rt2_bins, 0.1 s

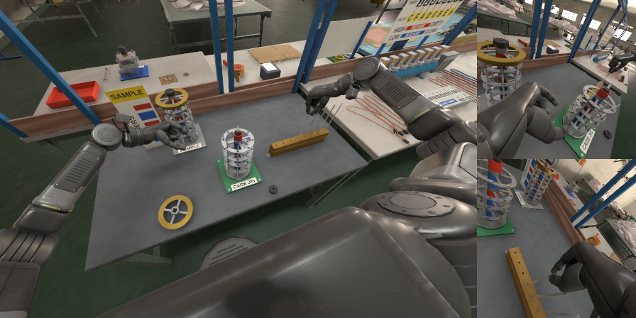R 471 -515 243, 4 2 -100, 81 58 5, 0, tips 14 38 125, 16 53 126, 7 44 67, -10 41 60, -21 41 54. L 499 14 242, -41 -71 -58, -87 50 0, 29, tips 15 -16 125, 15 -76 125, 6 -44 74, -10 -40 66, -21 -39 60. Base. Head -21 54. Camera 65 -28 684, 53 -21 -82, -36 -93 0

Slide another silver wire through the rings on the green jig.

0 128 128 129 128 128 128 255 128 128 128 128 128 128 128 128 128 128 128 128 128 128 128 128 128 128 128 128 128 179 128 128 128 128 128 128 128 128 128 128 128 128 128 128 128 128 128 128 128 128
